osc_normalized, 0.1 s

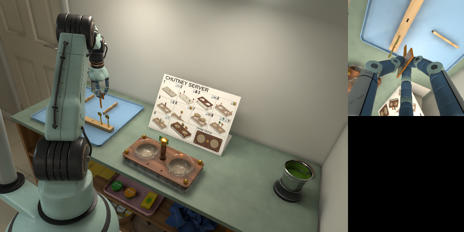R 475 335 197, 0 1 -100, 100 4 0, 0, tips 0 -10 146, 6 4 146, -5 4 146. Base. Camera -315 -467 831, 74 36 -56, 48 -87 7

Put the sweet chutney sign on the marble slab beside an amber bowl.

[0.021, -0.130, 0.042, -0.012, 0.001, -0.014, 0.98, 0.000, 0.000, 0.000, 0.000, 0.000, 0.000, 0.000, 0.000, 0.000, 0.000, 0.000, 0.000]
